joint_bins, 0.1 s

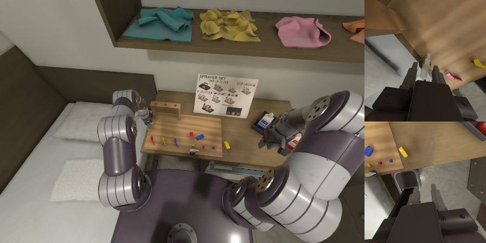R joints 33 -3 51 97 0 35 -33, 329 -359 282, 0 0 -100, 0 -100 0, 31. L joints 16 65 28 56 0 31 -62, 512 314 56, -1 0 -100, -73 -69 1, 40. Torso joints 826. Base. Camera 13 8 909, 55 6 -84, 11 -99 0

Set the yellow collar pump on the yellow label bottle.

128 128 128 128 128 128 128 83 128 128 128 128 128 128 128 0 128 128 128 128
